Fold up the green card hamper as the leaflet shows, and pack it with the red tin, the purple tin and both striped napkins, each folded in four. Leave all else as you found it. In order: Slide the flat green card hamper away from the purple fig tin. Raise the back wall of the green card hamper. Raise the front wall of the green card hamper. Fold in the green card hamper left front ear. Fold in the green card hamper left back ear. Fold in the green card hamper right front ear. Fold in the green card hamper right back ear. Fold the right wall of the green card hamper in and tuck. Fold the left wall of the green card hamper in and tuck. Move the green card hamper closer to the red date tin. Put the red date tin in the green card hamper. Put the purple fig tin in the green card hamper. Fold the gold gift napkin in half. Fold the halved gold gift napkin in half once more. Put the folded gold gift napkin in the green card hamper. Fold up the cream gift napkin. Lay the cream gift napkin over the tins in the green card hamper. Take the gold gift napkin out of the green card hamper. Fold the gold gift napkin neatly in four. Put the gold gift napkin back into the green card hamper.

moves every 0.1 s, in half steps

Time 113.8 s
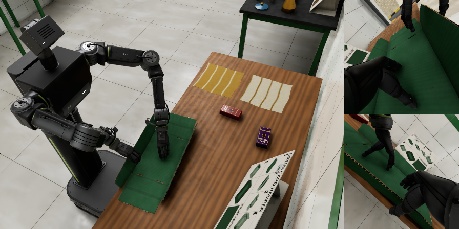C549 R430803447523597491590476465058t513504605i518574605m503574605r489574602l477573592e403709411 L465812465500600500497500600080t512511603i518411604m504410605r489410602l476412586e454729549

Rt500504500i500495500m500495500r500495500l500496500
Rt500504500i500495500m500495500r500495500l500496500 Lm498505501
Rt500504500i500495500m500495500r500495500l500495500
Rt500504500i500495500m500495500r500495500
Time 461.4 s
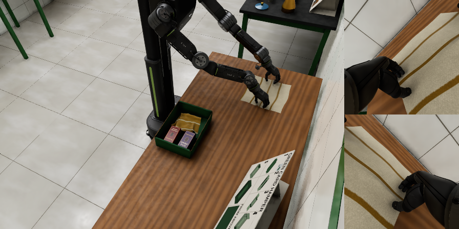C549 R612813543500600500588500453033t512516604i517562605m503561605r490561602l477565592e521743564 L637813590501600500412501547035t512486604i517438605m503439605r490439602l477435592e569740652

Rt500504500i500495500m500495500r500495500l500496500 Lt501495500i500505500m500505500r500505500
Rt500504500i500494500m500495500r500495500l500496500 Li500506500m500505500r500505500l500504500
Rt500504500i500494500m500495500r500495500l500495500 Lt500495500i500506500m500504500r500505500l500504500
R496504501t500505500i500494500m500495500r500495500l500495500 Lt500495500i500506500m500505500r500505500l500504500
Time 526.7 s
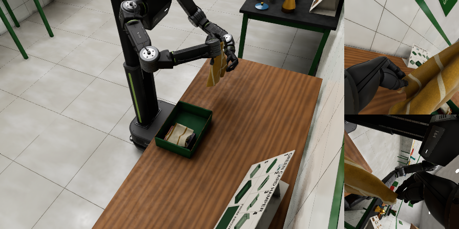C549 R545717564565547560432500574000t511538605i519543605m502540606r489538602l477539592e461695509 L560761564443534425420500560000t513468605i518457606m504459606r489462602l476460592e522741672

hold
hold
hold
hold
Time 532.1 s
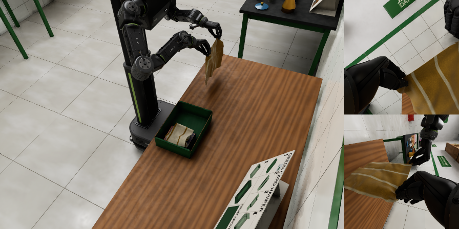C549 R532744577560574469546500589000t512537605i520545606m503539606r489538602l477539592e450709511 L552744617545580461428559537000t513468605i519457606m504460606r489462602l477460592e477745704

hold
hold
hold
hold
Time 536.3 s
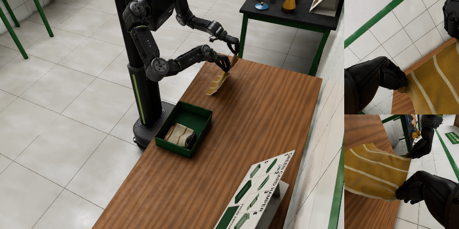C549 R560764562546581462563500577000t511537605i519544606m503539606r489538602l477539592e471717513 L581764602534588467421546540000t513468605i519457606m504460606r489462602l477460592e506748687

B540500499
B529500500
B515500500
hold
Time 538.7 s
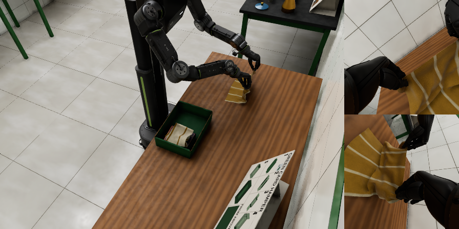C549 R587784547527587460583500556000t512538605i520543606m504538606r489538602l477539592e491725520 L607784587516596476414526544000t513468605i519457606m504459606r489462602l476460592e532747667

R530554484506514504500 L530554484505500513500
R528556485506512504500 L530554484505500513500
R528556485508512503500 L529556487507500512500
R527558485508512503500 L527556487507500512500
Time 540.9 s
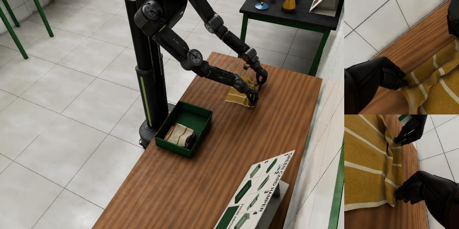C549 R597809542516593466591500542000t512536605i519542605m504538606r489538602l477539592e508726543 L618809581499599485411506546000t513468605i519457606m504459607r489462602l476460592e547738646

R494496500
hold
hold
hold
L498498501
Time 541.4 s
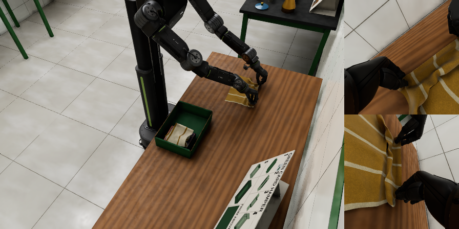C549 R597809541516593466591500542000t512536605i519542605m504538606r489538602l477539592e508726543 L618809581499599485411506546000t513468605i519457606m504459607r489462602l476460592e547738646

Re499502492
Re496508484
Re491516476 Le504518509
Rt501509497e489522470 L498496501e503526514
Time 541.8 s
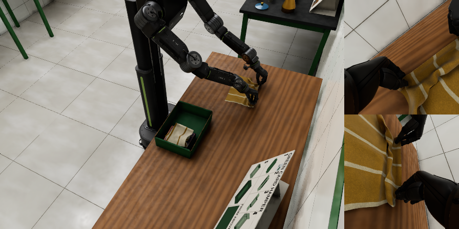C549 R597809542516593466591500542000t512536605i519542605m504538606r489538602l477539592e507727541 L618809581499599485411506546000t513468605i519457606m504459607r489462602l476460592e547739647

R496496500t501510497i498493497e487528466 Le504532516
Rt502511496i498492497m500497498e486532465 Le502540516
Rt502512496e486536465 Le503544518
R496496501t502513496i498491497e486538465 Le503550518
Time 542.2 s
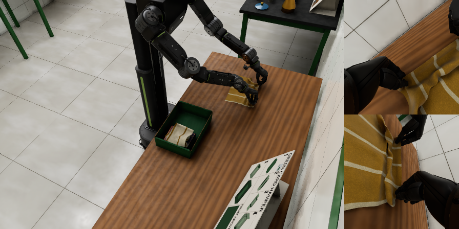C549 R597809541516593466591500542000t512537605i520542605m503538605r489538602l477539592e505732535 L618809581499599485411506546000t513468605i519457606m504459607r489462602l476460592e547746650

Rt502514495i497491496e488540464 Le503552518
Rm501497498e489540466 Le505554518
Re492540467 Le506554515
Re492540469 Le507554512
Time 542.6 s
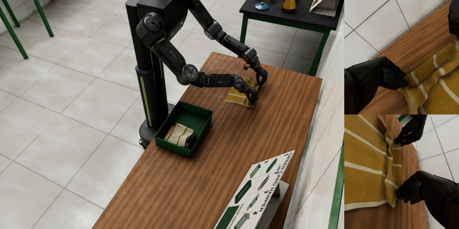C549 R597809542516593466591500542000t511538605i518544606m504539606r489538602l477539592e502739529 L618809581499599485411506546000t513468605i519457606m504459607r489462602l476460592e547754653

Rm500496498e495540470 Le509554512
Re496540474 Le509554512
Re497538475 Le510552509
Re498538477 Le511550506
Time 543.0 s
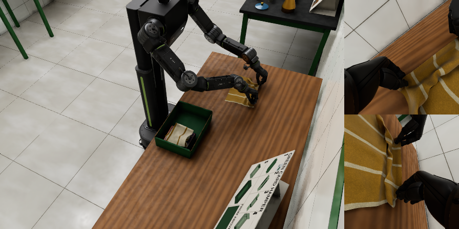C549 R597808542516593466591500542000t511538605i518544606m503539606r489538602l477539592e501745525 L618809581499599485411506546000t513468605i519457606m504459607r489462602l476460592e548763656

Re498534479 L498498501e510546505
Re500532483 Le510542503
R498500501e501526487 Le510536503
Re502524489 Le509530501
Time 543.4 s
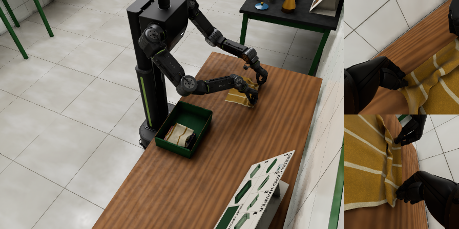C549 R597808542516593466591500542000t511538605i518544606m503539606r489538602l477539592e501751521 L618809581499599485411506546000t513468605i519457606m504459607r489462602l476460592e549771657

Re501520491 L498500501e508524499
Rt502509497i499490496m500497498 Le506518500
R497500499t502506498i499492497m500498499
hold
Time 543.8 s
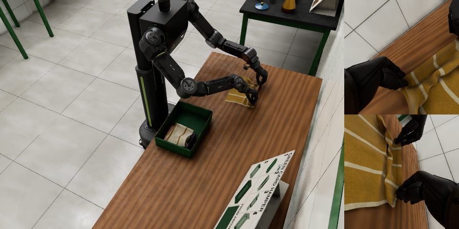C549 R597809542516593466591500542000t511538605i518544606m503539606r489538602l477539592e501753520 L618809581499599485411506546000t513468605i519457606m504459607r489462602l476460592e550774657

hold
hold
R506494498501506497500 L506494500
R516488496505512496500 L516488498501500497500
R526480494507520495500 L526480496500498496500
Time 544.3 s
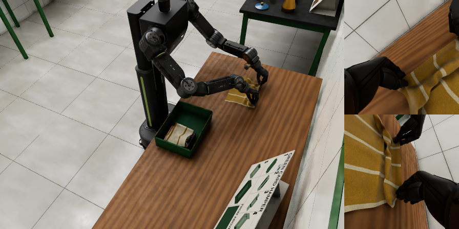C549 R598808541515593467592498539000t511538605i518544606m503539606r489538602l477539592e501753520 L619808581499599485411506546000t513468605i519457606m504459607r489462602l476460592e551774657

R534476493509524495500 L533476496500498494500
R538474492510528492500 L535474495500498494500
R539474491512528491500t502508498i499491497 L536474495500500494500
R539482489512530491500 L537480490500500494500
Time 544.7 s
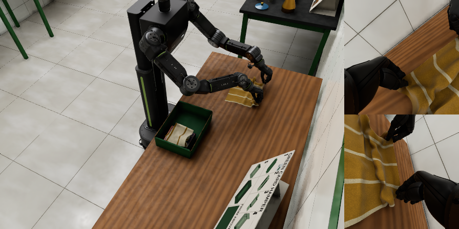C549 R605804540514594470597493524000t511538605i518544606m503539606r489538602l477539592e505753524 L625804580503599485411509545000t513468605i519457606m504459607r489462602l476460592e554771654

R540490487513532491500t502510497i499490496m501497498 L540488487500500494500
R540498482513532489500t502511496 L541496484500500494500
R540504480513532489500t502512496i498490496m501497498 L540502482500500494500
R539508479514530486500t502513495i498489495 L540508480498500494500
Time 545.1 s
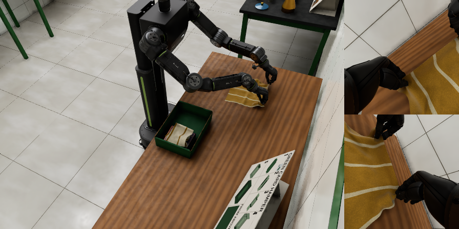C549 R612804537514596475599487506000t512538605i519544606m504538605r489538602l477539592e509753529 L632804577505599485412512545000t513468605i519457606m504459607r489462602l476460592e557768650

R539512479514530486500 L538514481498500494500
R535518480514530486500i498489496 L536518482
R531522481511528485500 L532522483499500496500
R526524484509524486500 L527524485499500496500
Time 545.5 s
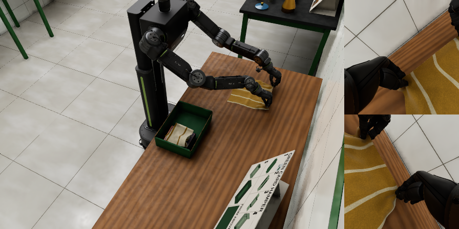C549 R618807534518596480597480489000t512538605i519543606m504538605r489538602l477539592e513753536 L638807574507598484412514545000t513468605i519457606m504459607r489462602l476460592e559764644

R521524488508520486500 L524522489
R512516493505514492500 L514514492499498496500
R505508496
Rt501511496
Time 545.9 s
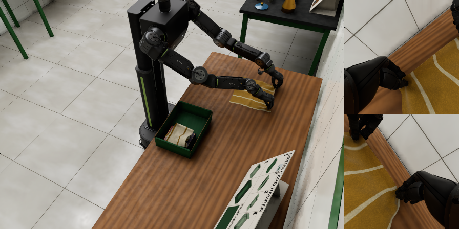C549 R620810533520596481595476481000t512538605i519543606m504538605r489538602l477539592e516752542 L641810573509598484412515545000t513468605i519457606m504459607r489462602l476460592e560761640

Rt501508498i498492497m500498499
R496498500499500498500t501507498i498493497
hold
hold
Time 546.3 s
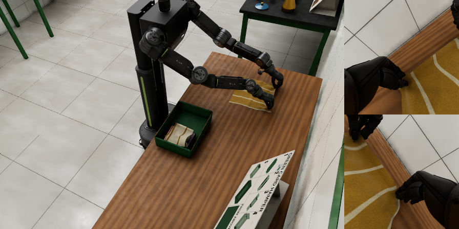C549 R621810532521596481595475481000t512537605i518542605m503538605r489538602l477539592e517752542 L641810573509598484412515544000t513468605i519457606m504459607r489462602l476460592e560761640

hold
R498494501t501506498i499495498m500500499r500501501l500502500 L500496500t501487495i499507497m500504497r500498500l500499500
R502492499t501496500i500504500m499509501r499509502l498509501 L501492497t500498498i499497500m499494499r499489501l498491502
R502486499t501482500i500518501m499521501r498523502l498522501 L501488497t500512500i500483501m499483500r499477502l498481502
R501484497t501476500i500523501m500526501r500524501l500523500 L502484499t500519499i500479500m500474500r499476500l500476500
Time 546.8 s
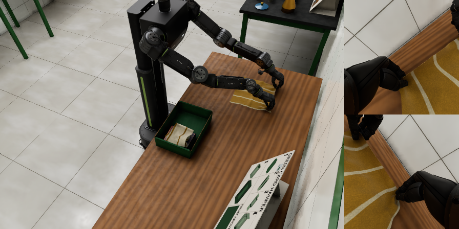C549 R621809532521596481595476481002t511532605i518547607m503547606r488548604l475549593e517751543 L642809572509598484412515544004t513469604i518452606m503453606r488451604l475451593e561760639

R496480500t501479499i499520499m501518499r501515499 L498482501t500519500i499481499m500481499r501485499
R492478501t500489499i499511498m501510499r502508498l501508499 L494480502i499490499r501491498
Rr501505499l501505499 L493484503l501495499
Rr500504499 Lt500501500m500499500
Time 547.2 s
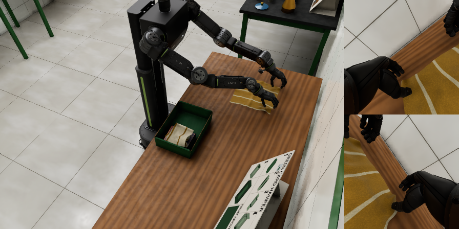C549 R621806532521596481595475481041t512513605i517566605m503566605r490565602l476566592e516752541 L642807572509598484412515544041t513488604i518434605m503434605r489434602l476433592e561761640

L496494501
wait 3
R496496501
hold
hold
L497496499
hold
hold
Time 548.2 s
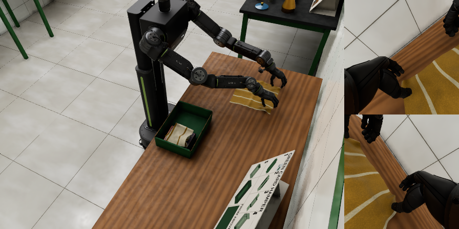C549 R621806532521596481595475481042t512512605i517567605m503566605r489567602l477568592e516752540 L641806572509598484412515544041t513488605i518434605m503433605r489433602l477431592e561761640

hold
hold
R496488501e505486502 L496488501e503488497
R496472500e505470502 L496472501e503472497
R496452500e504452500 L496454501e503454497
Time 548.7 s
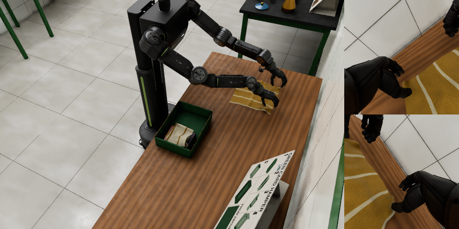C549 R621804532521596481595475481042t512512605i517567605m503566605r489567602l477568592e516750540 L641804572509598484412515544041t513488605i518434605m503433605r489433602l477431592e561759640

R496436500e504442499 L496436501e504442499
R496430501e504438499 L496428501e504438499
R496434501e503438501 L496432501e503438497
R496436501e503440503 L498436501e502438495
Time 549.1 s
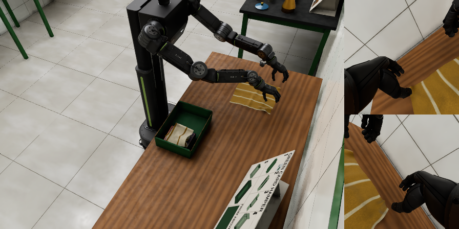C549 R621794532521596481595475481042t512512605i517567605m503566605r489567602l477568592e516742539 L641793572509598483412515544041t513488605i518434605m503433605r489433602l477431592e561751641

R496442501e504440505 L498444501e502438495
R496452501e506442510 L498454501e501440491
Re507456512 L496470501e501454491
hold
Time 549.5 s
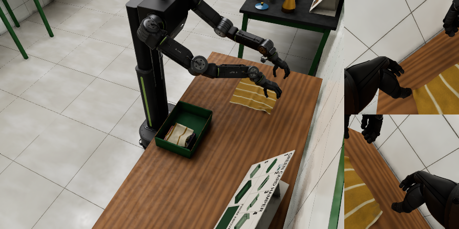C549 R621787532521596481595475481042t512512605i517567605m503567605r489567602l477568592e516733540 L641787572509598484412515544041t513488605i518434605m503433605r489433602l477431592e561742641

hold
hold
hold
R484502504503504501500 L488502507502500499500
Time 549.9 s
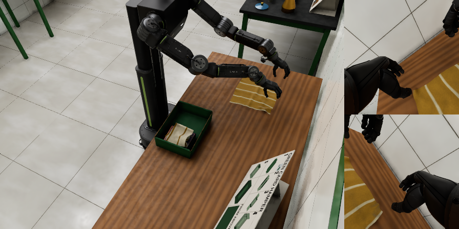C549 R621787532521596481595475481042t512512605i517567605m503567605r489567602l477568592e516732540 L641787572509598484412515544041t513488605i518434605m503433605r489433602l477431592e561741640

R471508509506508504500 L476508516504500500500
R455516517511512506500 L461518528507500502500
R444522522514516508500 L450526536510500503500
R433530526515518511500 L439530543510500503500
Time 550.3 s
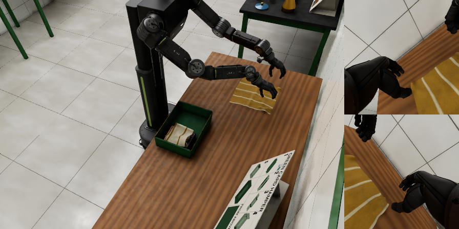C549 R614790535517597485594480474042t512512605i517567605m503567605r489567602l477568592e512736537 L636790576508599487412513545041t513488605i518434605m503433605r489433602l477431592e558746645

R427534528516522513500 L436534546510500505500
R427532528516520513500 L436534546510500505500
R433530526515520511500 L440532545512500504500
R440526523514518509500 L447528540510500505500
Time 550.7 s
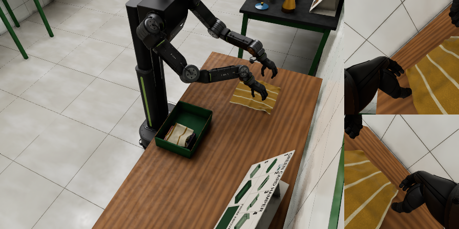C549 R603795540509599492592489462042t512512605i517567605m503567605r489567602l477568592e505742535 L626795584506600493411509545041t513488605i518434605m503433605r489433602l477431592e553752653

R449524518512516508500 L455524534510500503500
R459520516509512507500 L463520527
R468516512508510505500 L471514520505500502500
R478508509 L481508512
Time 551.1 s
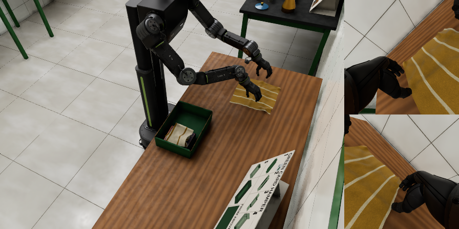C549 R597798542505600497589494455042t512512605i517567605m503567605r489567602l477568592e501746535 L621799588505600497411506546041t513488605i518434605m503433605r489433602l477431592e549756658

hold
L494500502
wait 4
R500500500
hold
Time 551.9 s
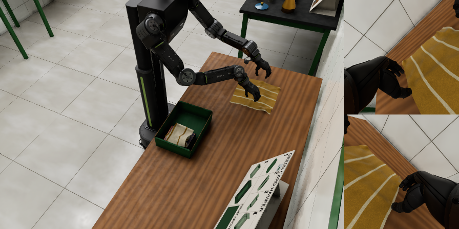C549 R596799543505600498589495454042t512512605i517567605m503567605r489567602l477568592e500747534 L620799589505600497411505546041t513488605i518434605m503433605r489433602l477431592e549756659

hold
hold
hold
R499508498501500502500t500503500i500499500r500498500l500498500 L498508501t500497500i500501500r500502500l500502500
R499520498501500504500t501508499i500497500m500498500 L498520501501500502500t500493499i500504499m500501500
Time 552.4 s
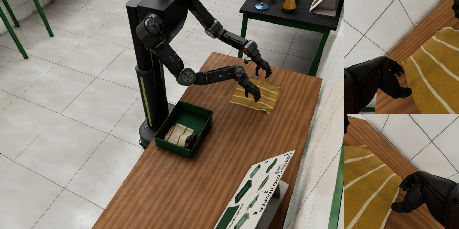C549 R596799543505600498589495454041t512513605i517567605m503567605r489567602l477568592e500747535 L620799589505600497411505546041t513487605i518434605m503433605r489434602l477432592e549756659

R499534498t500502500i500499500m500499500 L499534498501500504500t500498500i500501500m501500500
R500542500501500504500t500505499i500497500m500498500 L501542497502500506500t500495500i500503500m500502500
R498546501502500506500t500497500i500499500 L501544497t500503500i500499500
R498544501 L499544498503500503500
